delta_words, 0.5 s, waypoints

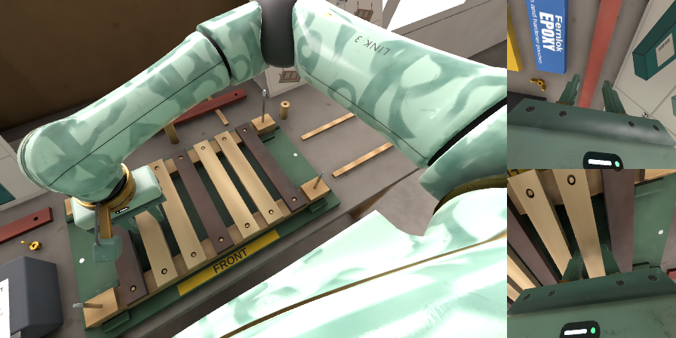R -196 421 144, 0 100 0, -87 0 -50, 33. L -608 404 58, 0 100 -1, -49 1 87, 42. Base. Head -30 59. Camera 1287, 0 86 52, 100 0 0

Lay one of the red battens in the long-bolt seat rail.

R up 30 tipnear 1 open 15 L up 1 B500500500
